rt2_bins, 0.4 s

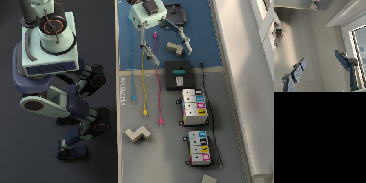R 403 -394 424, 31 -92 -24, 94 33 -5, 99. Base. Camera 196 -1036 1275, 9 53 -84, 99 -16 0

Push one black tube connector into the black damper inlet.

0 170 82 85 152 129 112 116 128 128 128
